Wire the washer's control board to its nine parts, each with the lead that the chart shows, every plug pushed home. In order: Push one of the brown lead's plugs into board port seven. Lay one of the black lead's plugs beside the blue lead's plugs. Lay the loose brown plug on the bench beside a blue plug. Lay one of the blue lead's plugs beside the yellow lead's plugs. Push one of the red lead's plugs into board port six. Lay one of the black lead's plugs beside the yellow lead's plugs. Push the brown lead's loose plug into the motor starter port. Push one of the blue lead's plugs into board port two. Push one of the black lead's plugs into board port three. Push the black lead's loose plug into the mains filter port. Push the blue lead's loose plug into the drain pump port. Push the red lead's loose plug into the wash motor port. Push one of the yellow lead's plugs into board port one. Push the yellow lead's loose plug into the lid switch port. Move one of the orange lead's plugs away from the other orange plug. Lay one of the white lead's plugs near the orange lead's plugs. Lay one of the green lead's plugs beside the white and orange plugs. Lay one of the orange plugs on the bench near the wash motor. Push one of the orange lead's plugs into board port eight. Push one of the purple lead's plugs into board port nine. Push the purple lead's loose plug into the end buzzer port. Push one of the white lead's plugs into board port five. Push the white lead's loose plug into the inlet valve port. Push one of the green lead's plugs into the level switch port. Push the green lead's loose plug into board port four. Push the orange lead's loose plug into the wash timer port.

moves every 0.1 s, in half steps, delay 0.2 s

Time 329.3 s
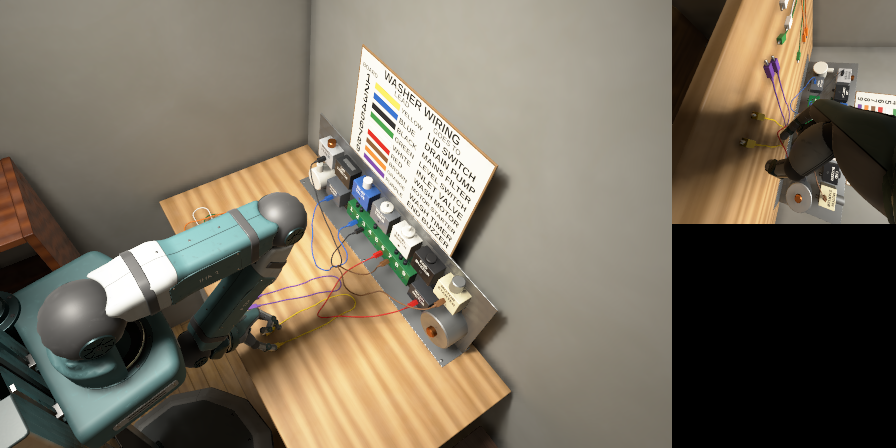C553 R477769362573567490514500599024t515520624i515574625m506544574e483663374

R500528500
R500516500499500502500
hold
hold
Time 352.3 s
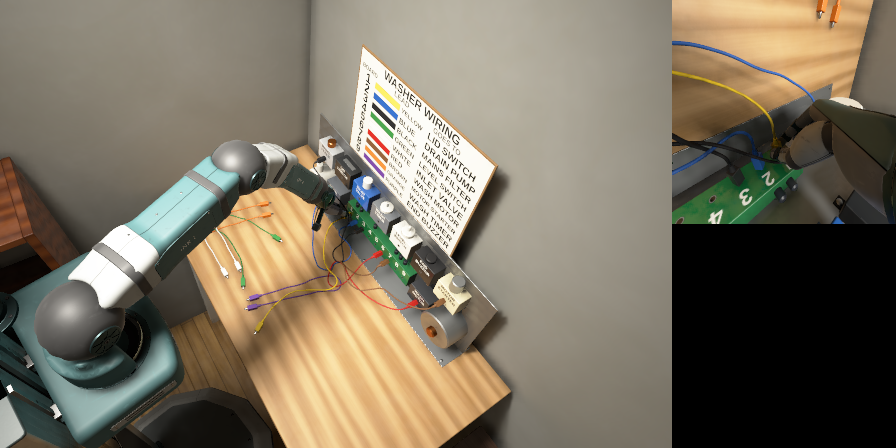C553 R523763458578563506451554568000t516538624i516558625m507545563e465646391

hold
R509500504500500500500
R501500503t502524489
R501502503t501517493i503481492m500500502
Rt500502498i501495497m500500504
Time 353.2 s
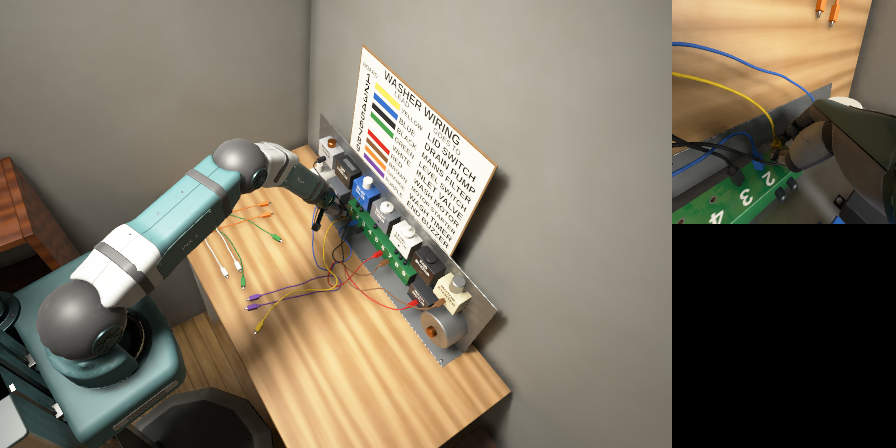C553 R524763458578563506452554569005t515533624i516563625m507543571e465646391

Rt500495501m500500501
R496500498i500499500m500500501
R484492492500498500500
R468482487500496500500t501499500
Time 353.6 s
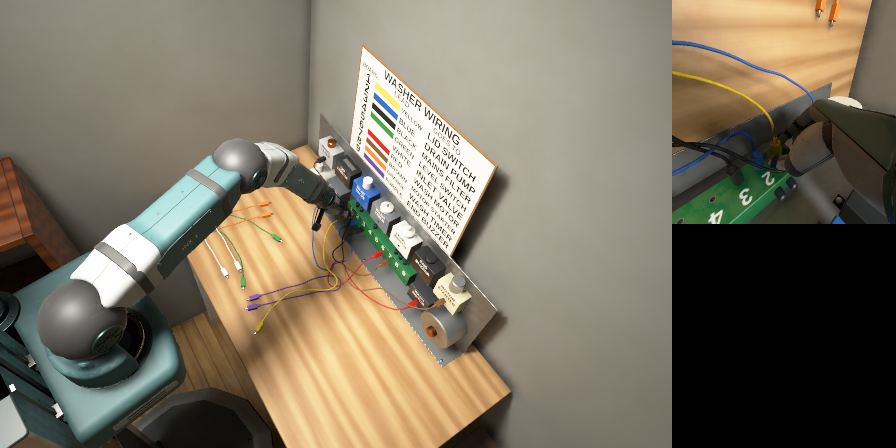C553 R523763458578563506451554569013t514526625i515565625m506543574e465646391

R455476483500496500500t501500500
R446478475500494500500t500502500
R434482462500494500500t500503500
R422486450499494502500
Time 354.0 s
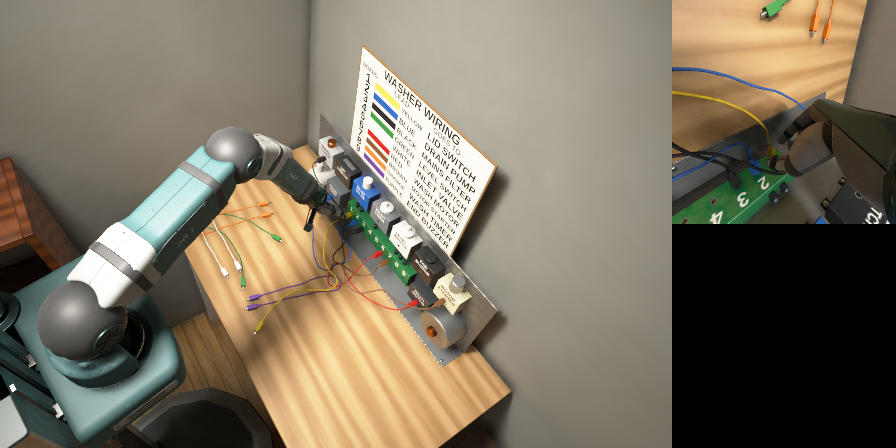C553 R515759454578562508449554567013t515526625i515565626m506543574e462636391

R415484440502494501500
R420480431504498502500
R431472421510506502500
R447464415514514504500t500497500i500503500
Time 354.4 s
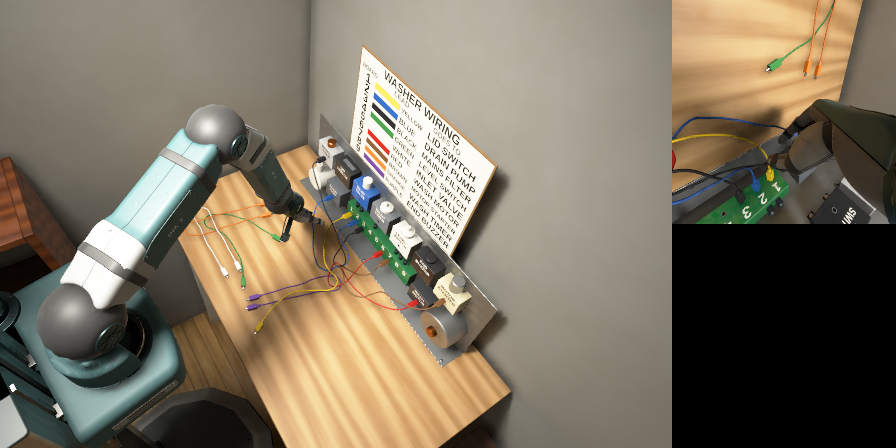C553 R497755442577563512447553566011t515529625i515565626m506543574e456624390

R461458409519522507500
R473456403523528507500
R479458399525532507500
R481464398527534508500
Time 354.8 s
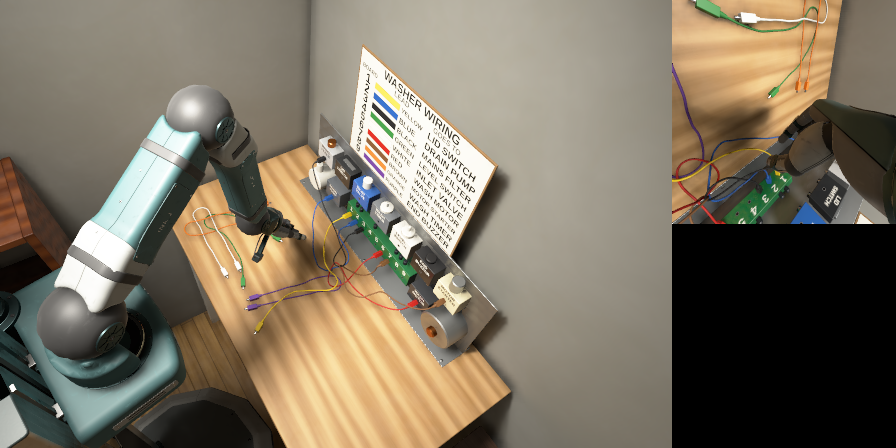C553 R488747424576564510456541580015t515526625i515567626m506543574e454612384

R487472397532538508500
R493482393536542508500
R496498396534540507500
R494514404531536506500
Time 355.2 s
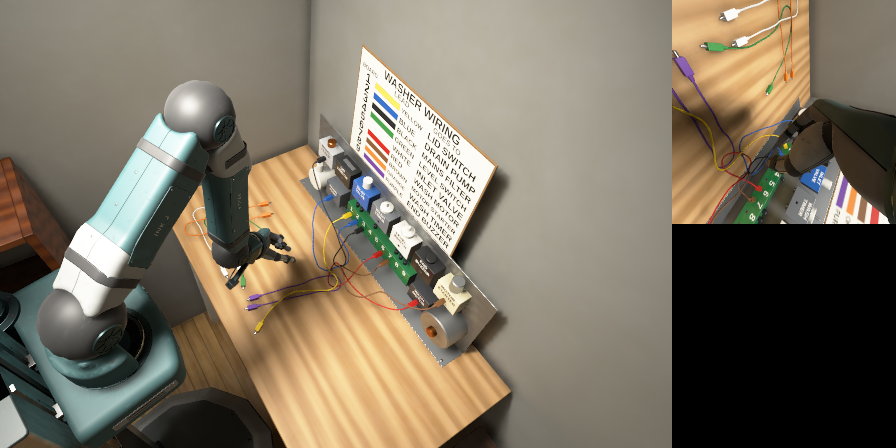C553 R484741405574567505474522594015t515526625i515568626m506543574e456608380

R488534417522528504500
R481546432516520503500
R478544452
R480532468
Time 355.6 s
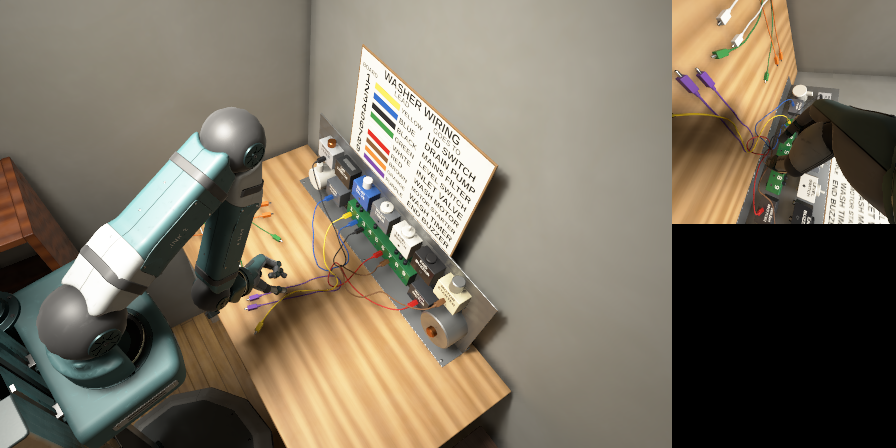C553 R480746385572570502497501600015t515526625i515568626m506543574e469625381

R488516483
hold
hold
hold
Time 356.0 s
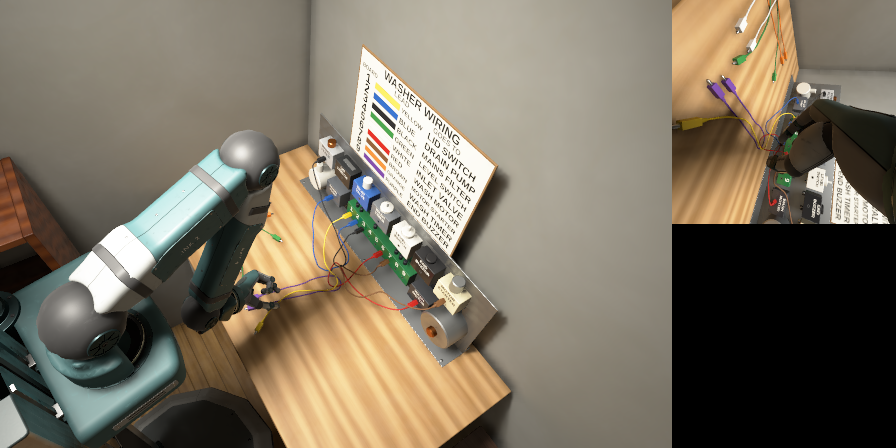C553 R477750381572570501498500600015t515526625i515568626m506543574e471633382

R500500500
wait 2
R500504500506506505500t500496500i500504500
R499506497514516513500
R497510496522524524500
R494512493530532530500
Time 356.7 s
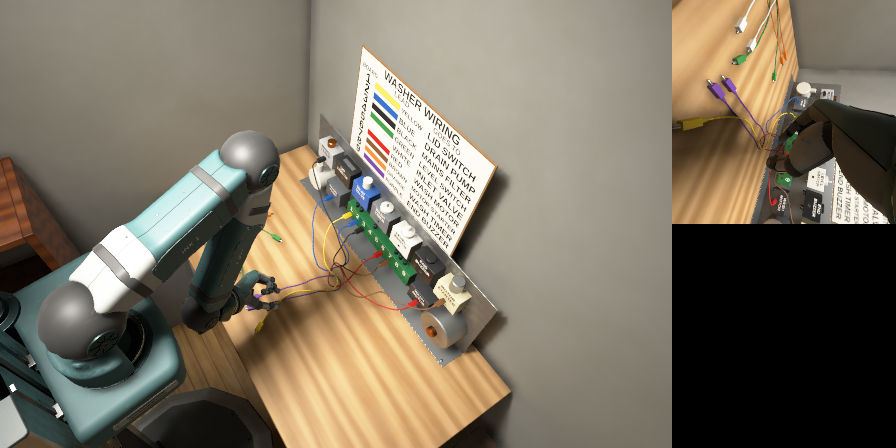C553 R477751381570571501501497600018t515524625i515570626m506543574e472634382

R493514490535536534500
R492516489534538536500
R492516489536538537500
R492516489537540535500
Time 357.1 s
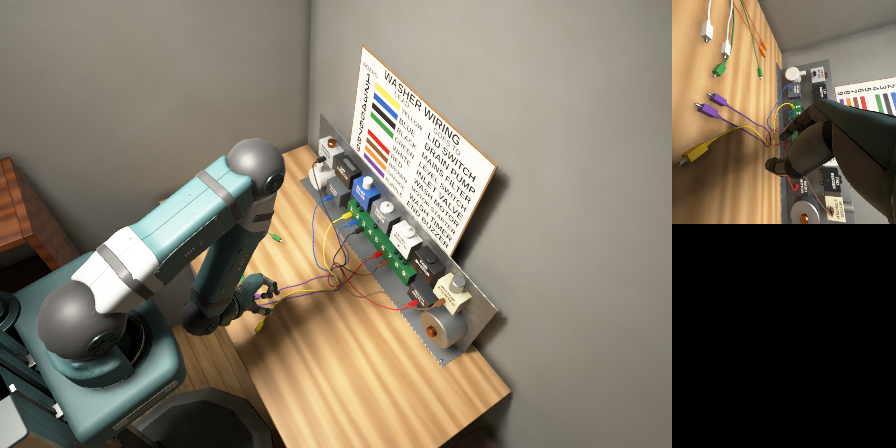C553 R475754379553585504527479594021t515522625i515571626m506543574e475638381

R493516488537540533500
R493518488537540533500
R493520488537540533500
R493518488539540534500
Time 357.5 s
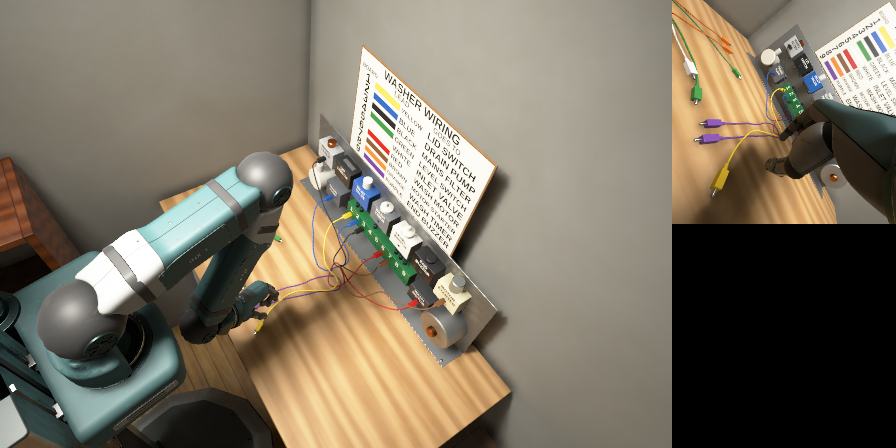C553 R472758377533593515559467574021t515522625i515571626m506543574e478645379

R491518487539538534500
R491520487540538532500
R491522487540538532500
R491522487540538532500
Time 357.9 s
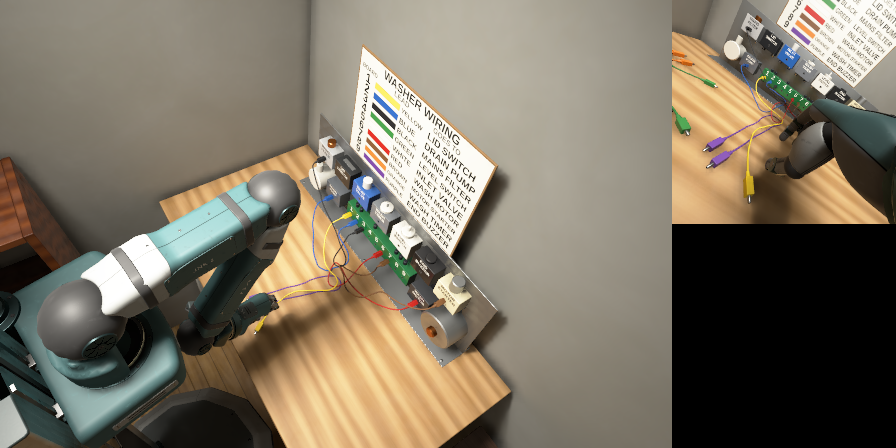C553 R470761376518593532582467548021t515522625i515571626m506543574e480652377

R489520486540536532500
R489522486540536532500
R489522486538534531500
R490524489536532528500
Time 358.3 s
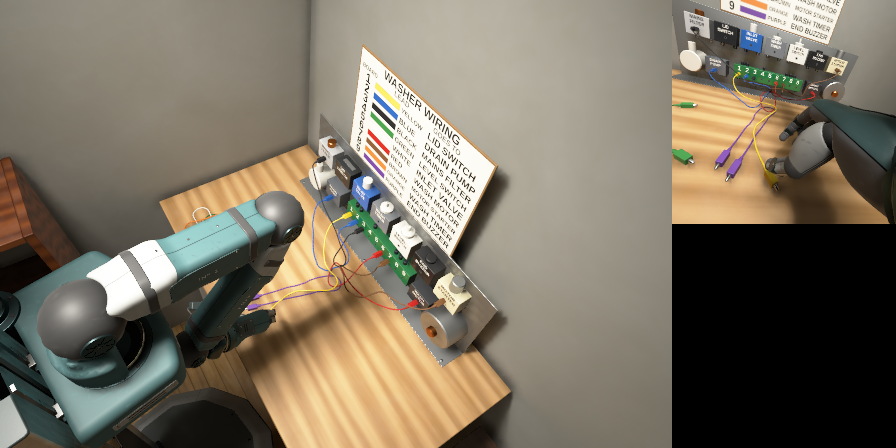C553 R467766374509581558598482511021t515522625i515571626m506543574e482666375

R493536492526522519500
R497548496515512511500
R499544497
R501532498t500507500i500494500
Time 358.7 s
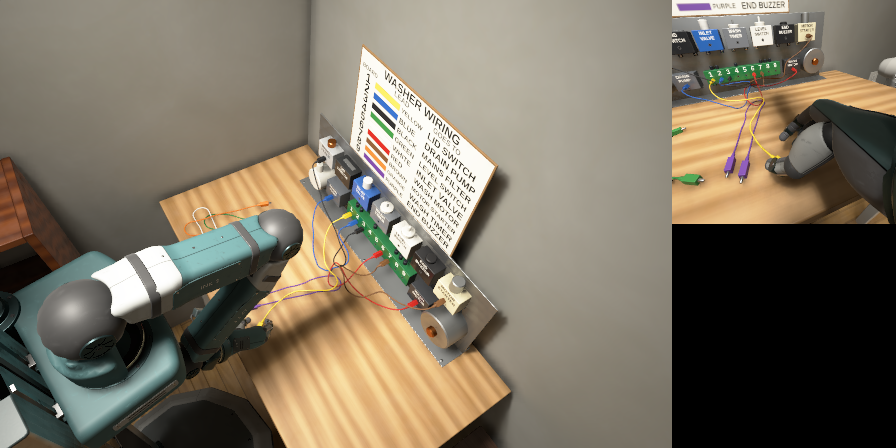C553 R465772372508568573599499490021t515522625i515571626m506543574e481677373

R501518498500500500500
Rt500507500i500494500
Rt500506500i500494500
Rt500505500i500494500
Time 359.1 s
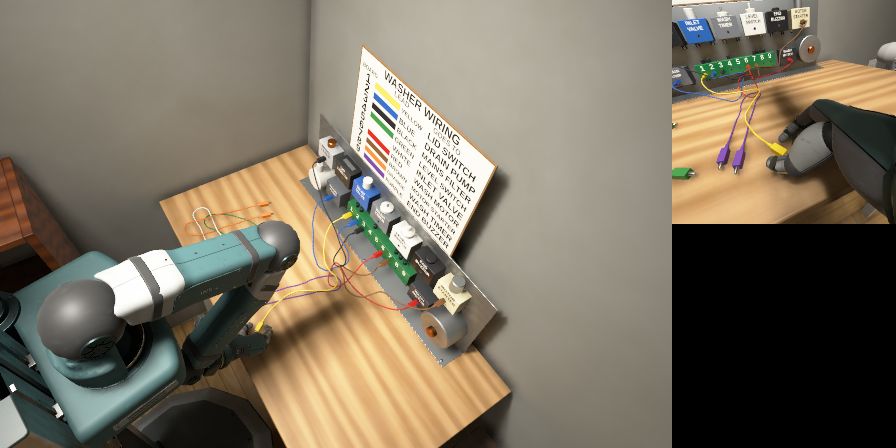C553 R465778372508567574599500488014t515527625i516567626m506543574e480681372

Rt500505500i500494500
Rt500505500i501493500
R500500500t500506500i501493500
Rt500505498i501495498
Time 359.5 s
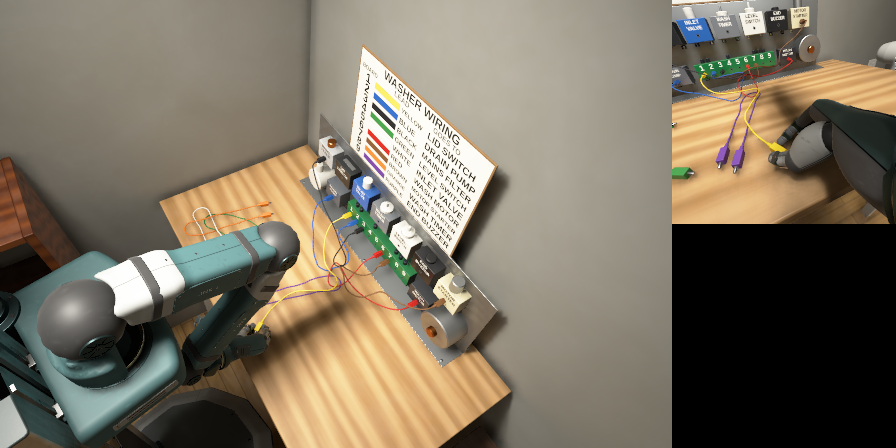C553 R465778372508567574599500488004t515533625i516560626m506543574e480681372

Rt501510496i502490495m500500497
Rt501516494i502484493
Rt502516494m500500497
Rm500500497
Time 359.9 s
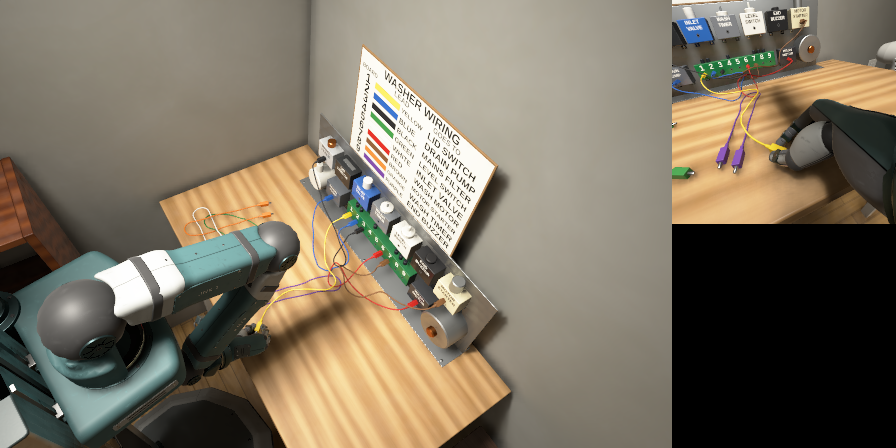C553 R465778372508567574599500488000t515535624i516558625m506543572e480681372

Ri503485494m500500497
Rt503514495i503484494m500500497
Rm500500497
hold
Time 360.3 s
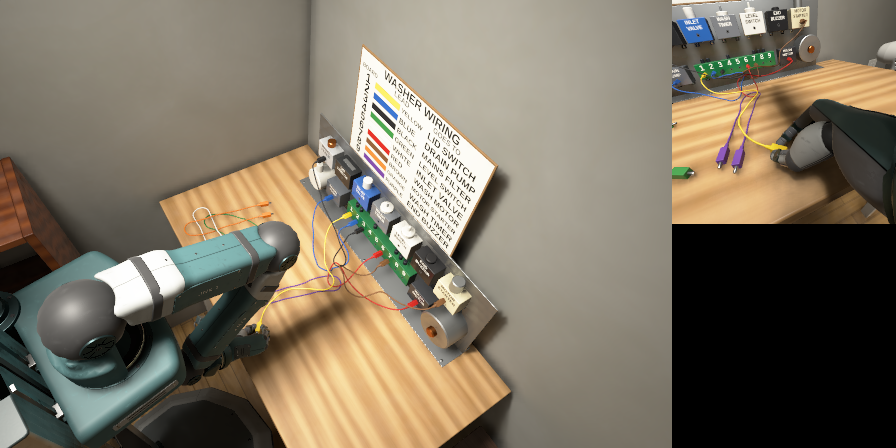C553 R465778372508567574599500488000t515536624i516558625m506544569e480681372

Rm500500497
hold
R502496501498500499500m500500497
R511478501491498500500
R522460501480494500500
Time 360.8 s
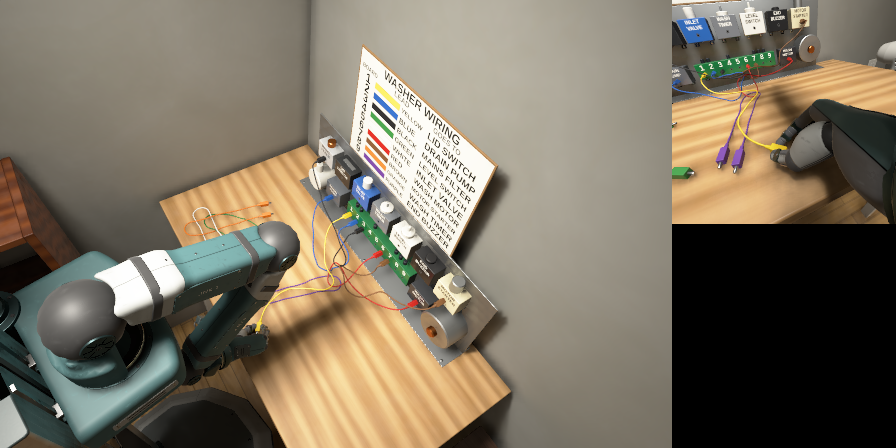C553 R465778372508567574599500489000t515536624i516558625m506544565e480680372

R547456502464488501500m500501499
R572466503447482504500
R586484501441476508500
R588500497442470510500
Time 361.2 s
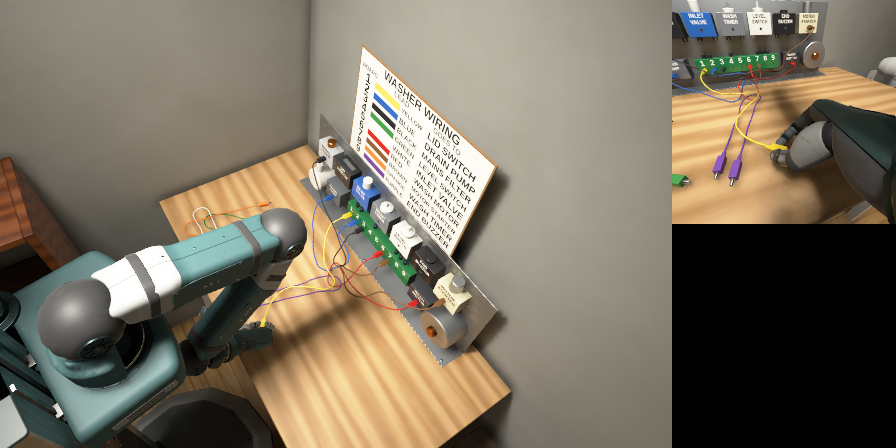C553 R470772372506577564600499493000t515536624i516558625m506544563e485666371

R579512491449470514500
R566518482458474514500
R541520469473486510500
R520516463487498505500
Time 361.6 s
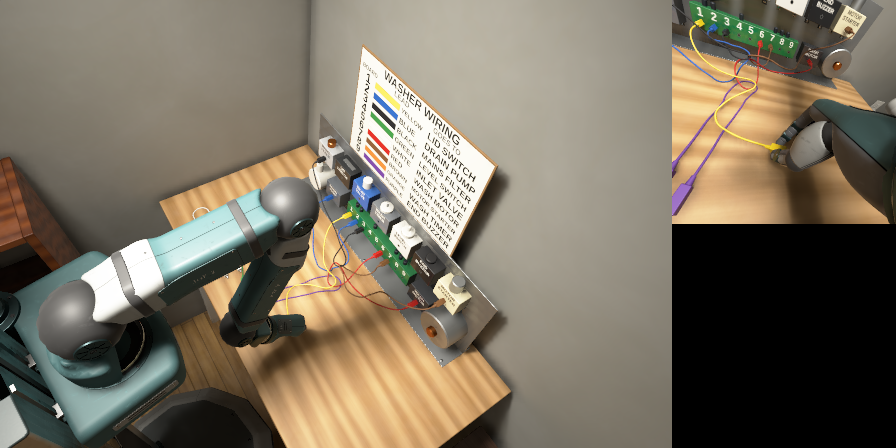C553 R489773370489596525599508514000t515536624i516558625m506545563e489635361

R506510472
R501504487497502501500t503510497i502488496
Rt501504499i500496499
Rt500499500i500501500
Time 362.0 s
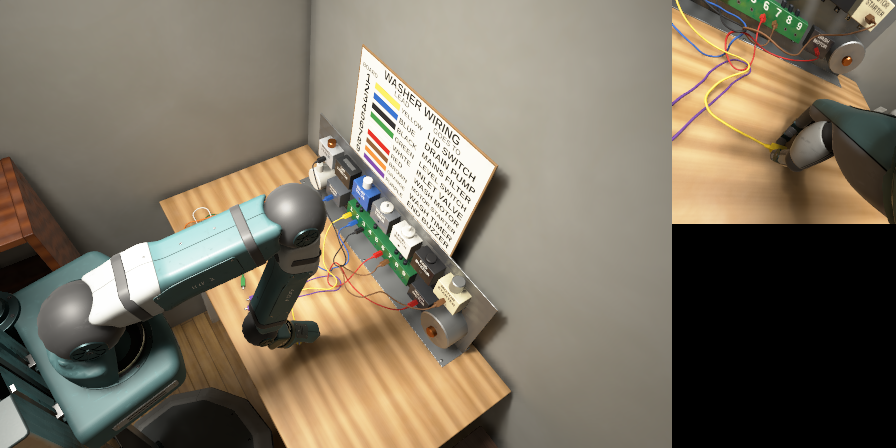C553 R493776364485598515598512516000t515536624i516558625m506545563e491635356

Rt500497500i500503500
Rt500495500i500505500
Rt500494500i499505499m500499505
Rt500496500m500499504
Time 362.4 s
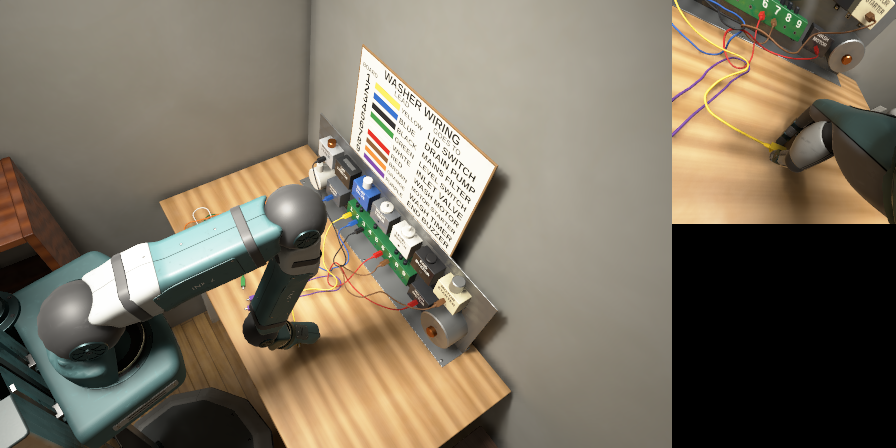C553 R493776364485598515598513516004t515534624i517561626m506545563e491635356

Rm500499508
R500498500t500496500i499503500
R501484498m500501504
R500468496503504499500m500500502
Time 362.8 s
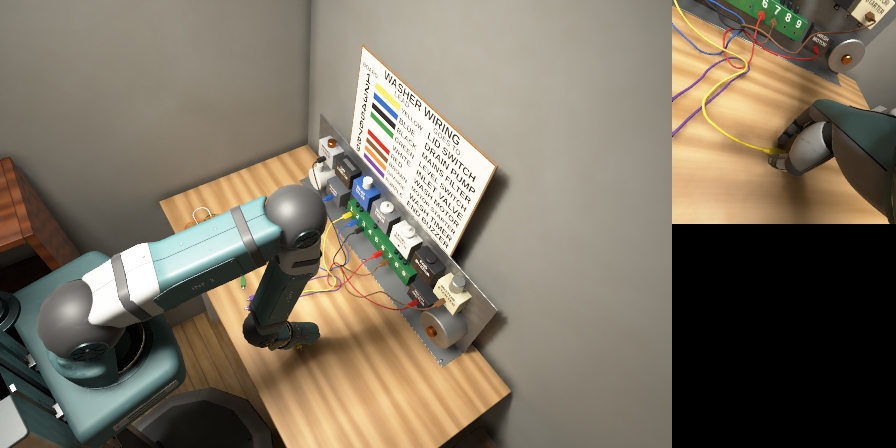C553 R493776364485598515598513515010t515529624i516565625m507543568e491635356

R498452486509514495500m500500502
R496444476514522489500
R497442470519528487500m500500502
R496446467519528487500
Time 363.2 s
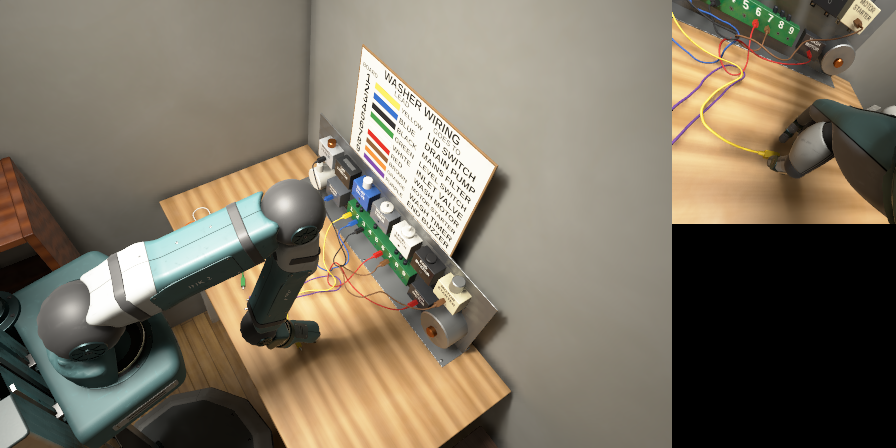C553 R493770363487597518599511511015t515526624i515568625m507543572e490630354

R496458471516524490500
R499470479512518493500
R501484489507510494500
hold
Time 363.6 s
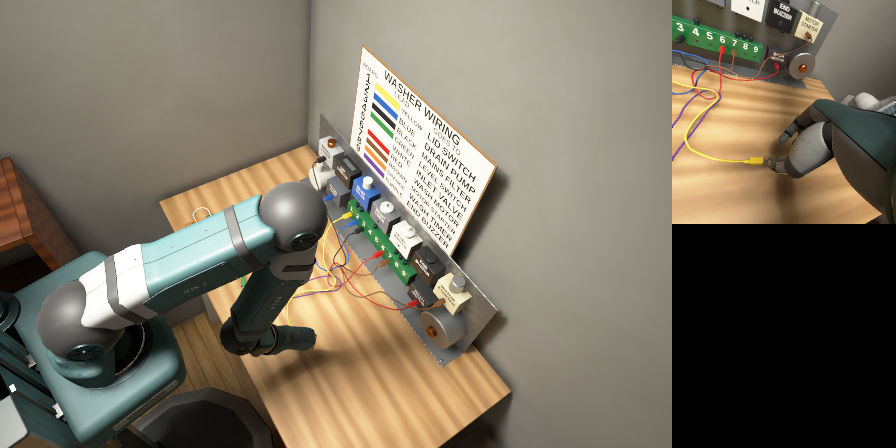C553 R492758357501594533600502492015t515526624i515568625m507543574e491626348

hold
hold
hold
hold
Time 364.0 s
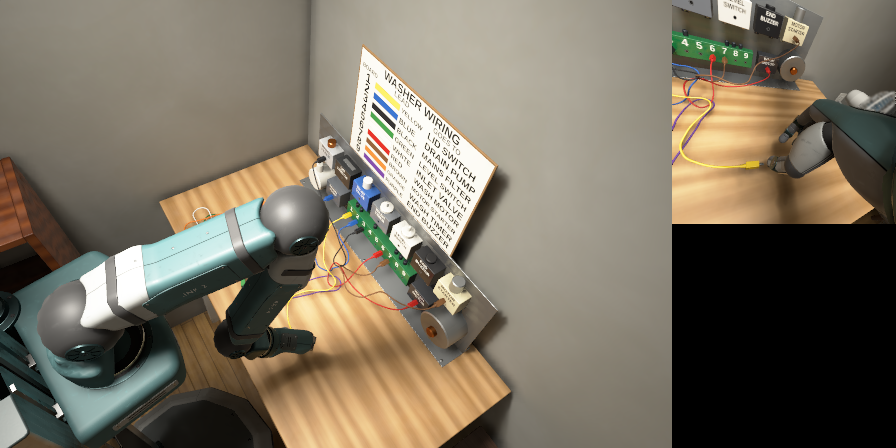C553 R492757356504594535599500489015t515526624i515568625m507543574e491626347

hold
R498508508494488499500
R499518515485476499500
R500528524477464498500
R498536528471454495500
R496540531469450494500
